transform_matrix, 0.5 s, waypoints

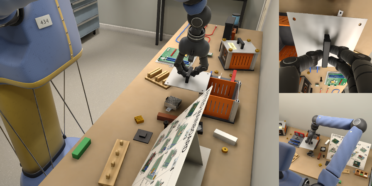R 717 103 172, -6 30 -95, -100 -2 5, 9, tips 0 -16 176, 15 16 178, -15 16 178. Base. Camera 837 -772 662, -30 76 -57, 93 37 1
matrix: 0.006 -0.998 -0.057 0.717 -0.954 -0.023 0.299 0.103 -0.300 0.053 -0.953 0.172; gripper: 0.009; thumb: 0.000 -0.016 0.176; index: 0.015 0.016 0.178; middle: -0.015 0.016 0.178
base: 0.000 0.000 0.000

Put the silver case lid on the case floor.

matrix: -0.008 -0.999 -0.051 0.821 -0.952 -0.007 0.307 0.121 -0.307 0.051 -0.950 0.176; gripper: 0.000; thumb: 0.000 0.003 0.167; index: 0.015 0.002 0.172; middle: -0.015 0.000 0.171
